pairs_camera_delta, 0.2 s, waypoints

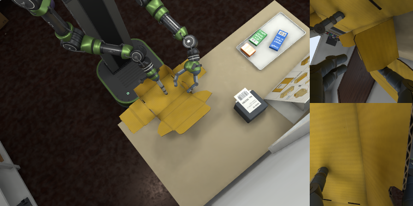R 16 -106 1640, 26 44 86, -58 -64 51, 126, tips 0 -75 145, 12 73 147, -12 74 147. L 144 -83 1515, -45 89 3, 89 45 4, 55, tips 0 36 145, 12 -35 146, -12 -35 147. Base. Camera 2334, -14 -31 -94

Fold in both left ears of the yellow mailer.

R: position x=-2 y=+0 z=+7 rotation rx=+1.7 ry=-1.9 rz=+0.0 grip=-10 thumb thumb_x=+0 thumb_y=+13 thumb_z=+5 index index_x=+0 index_y=+0 index_z=+0 middle middle_x=+0 middle_y=+0 middle_z=+0 | L: position x=-25 y=-32 z=+10 rotation rx=-0.3 ry=-2.0 rz=+7.1 grip=+1 thumb thumb_x=+0 thumb_y=+0 thumb_z=+0 index index_x=+0 index_y=+0 index_z=+0 middle middle_x=+0 middle_y=+0 middle_z=+0 | base forward=+1 left=+0 turn_left=+0.0
